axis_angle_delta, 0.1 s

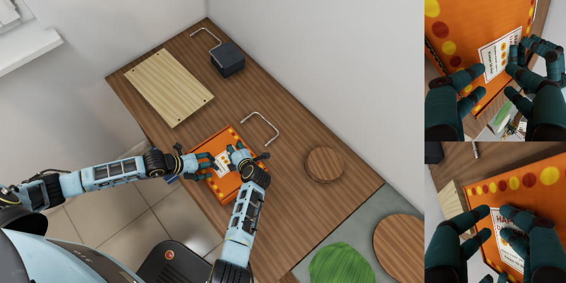R 587 19 886, 42 57 -70, -41 -57 -71, 11, tips 19 -14 131, 19 13 131, -19 14 131, -19 -13 131. L 486 57 902, 55 -52 -65, 59 -32 74, 25, tips 19 20 131, 19 -21 131, -19 -21 131, -19 21 131. Base. Camera 231 -164 1854, 33 26 -91, 55 -84 -4

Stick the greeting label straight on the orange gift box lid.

right position: -0.2 -0.1 -0.8; rotation: -0.30 0.91 0.27 0.7; gripper: 3.1; thumb: 0.0 0.0 0.0; index: 0.0 2.0 0.4; middle: 0.0 1.8 0.3; ring: 0.0 0.0 0.0
left position: 0.7 3.6 -0.1; rotation: 0.28 -0.22 -0.94 10.1; gripper: 2.5; thumb: 0.0 0.0 0.0; index: 0.0 0.0 0.0; middle: 0.0 -0.1 0.0; ring: 0.0 0.0 0.0
base: 0.0 0.0 0.0
